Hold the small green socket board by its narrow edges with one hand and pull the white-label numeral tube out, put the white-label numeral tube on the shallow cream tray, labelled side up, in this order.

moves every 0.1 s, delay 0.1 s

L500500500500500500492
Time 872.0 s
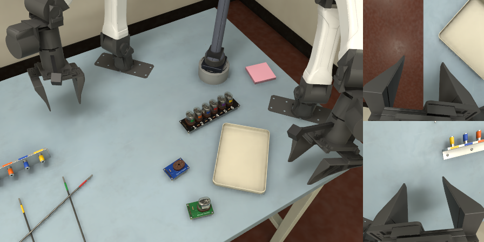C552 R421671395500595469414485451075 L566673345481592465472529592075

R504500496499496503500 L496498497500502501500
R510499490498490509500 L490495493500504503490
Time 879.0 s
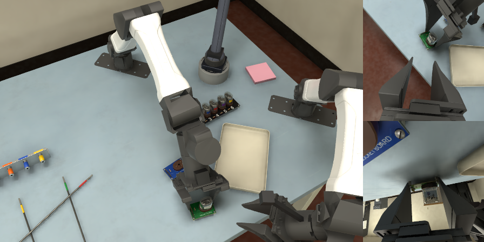C552 R509697335524578441593499536059 L529680324435571527538500592043

R496507505503467500500 L485504508501506501500
R496510506504466500500 L484505508501506501500
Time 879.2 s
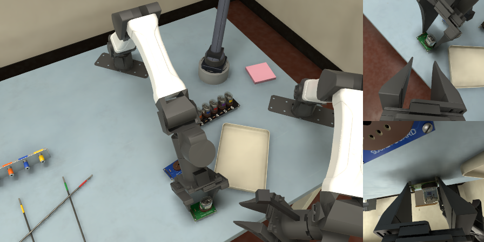C552 R509697335531577445588499548059 L528680325436571529540499591043

R495511506504465500500 L483506508501507501500
R497512506504465500500 L482507509501507501500
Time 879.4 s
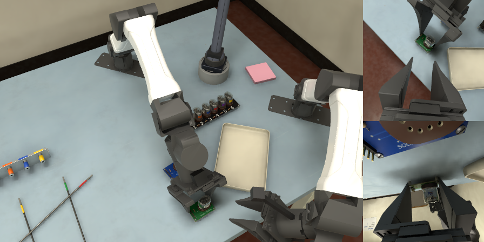C552 R507697335538578450580499560059 L526680327436571531543500590043

R498513506504465499500 L481508510501508501500
R498513509505465499500 L481508511501508500500
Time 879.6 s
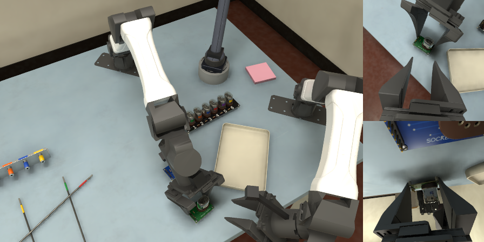C552 R507697334545578456571499570059 L523681328437571532546500589043

R498513511505466499500 L482508510501508500500
R497513513506467500500 L483508509501507500500
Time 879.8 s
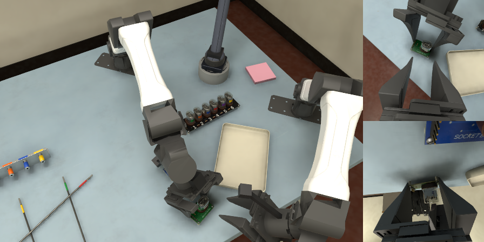C552 R507696334552577462560499580059 L521681329438571535549500587043

R496513514506468500500 L485508508501507500500
R497513510506471500500 L487508507
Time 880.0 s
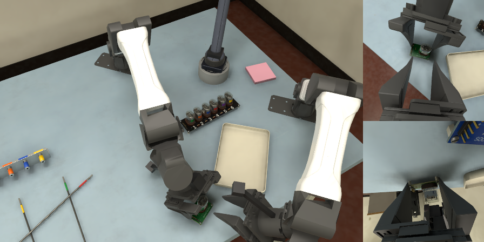C552 R507696333556577470548499588059 L518682330439571537552500586043

R497513506505476499500 L489507506501505499500
R496515507506482500500 L491507505501505499500
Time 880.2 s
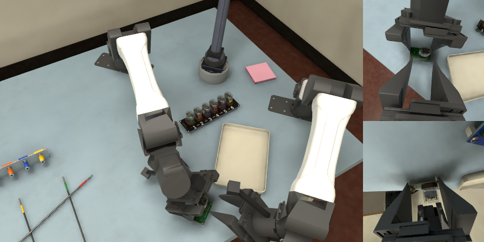C552 R507696332560577477537499593059 L516682331440570538554500584043

R493518512507489502500 L492507504
R492519515507493504500 L494507503501504499500
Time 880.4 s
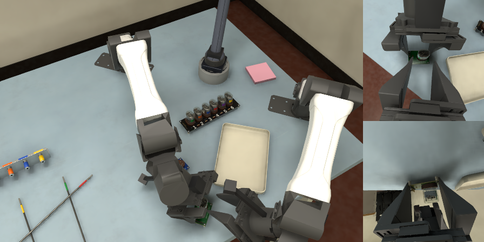C552 R507696332562576482529499596059 L515682332441570539555500584043

R492520516
R493520514507498504500 L498507503
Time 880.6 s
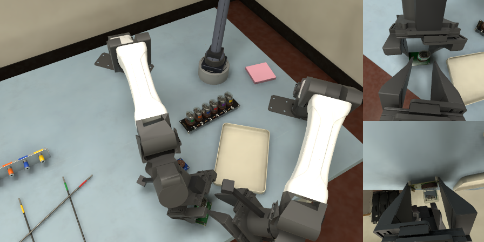C552 R507696332562576483526499596059 L514682332441570540556500583043

hold
R492520514
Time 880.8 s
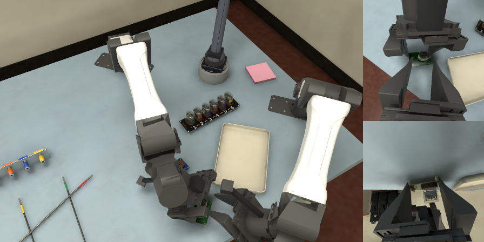C552 R507696332563576484526500597059 L514682332441570540556500583043

L498513502500502499500
L497522503499504499500
L495530504499505498500
L493534506499505498500
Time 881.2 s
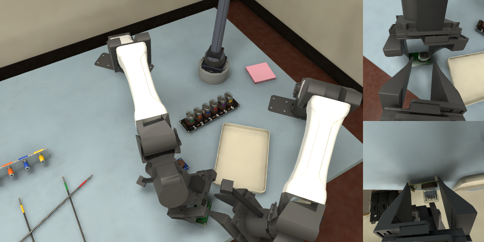C552 R507696332563576484526500597059 L514683332441570540557501582043

L492534508500504497500
L491530510501503497500
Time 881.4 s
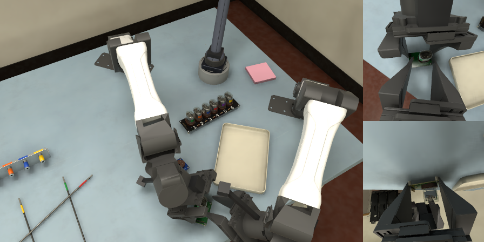C552 R507696332563576484526500597059 L513687333442571541558501581043

L490519509500501498500
L490507506499500500500
